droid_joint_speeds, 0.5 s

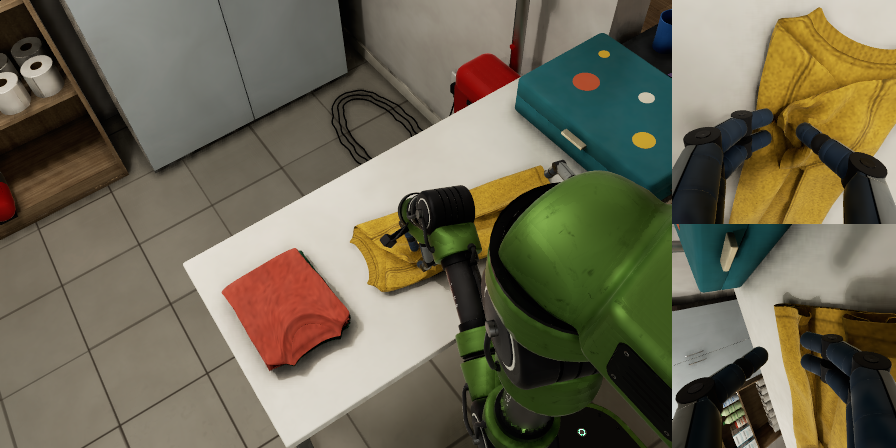R joints -26 -30 111 -108 -42 -69, 459 -195 67, 80 -18 -58, -55 17 -82, 30, tips 0 -24 145, 12 24 147, -12 23 147. L joints -20 -3 112 -13 -70 -161, 487 101 52, 2 0 -100, 100 -1 2, 22, tips 0 20 145, 12 -19 147, -12 -19 147. Torso joints 632. Base. Camera -92 488 1136, 55 -22 -81, -51 -85 -12

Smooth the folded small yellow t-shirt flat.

[0.00, 0.00, 0.00, 0.00, 0.00, 0.00, 0.76, 0.000, 0.000, 0.000, 0.000, 0.000, 0.000, 0.000, 0.000, 0.000, -0.01, 0.10, 0.03, 0.01, -0.16, -0.03, 0.82, 0.000, 0.000, 0.000, 0.000, 0.000, 0.000, 0.000, 0.000, 0.000, 0.000, 0.000, 0.000, 0.000]
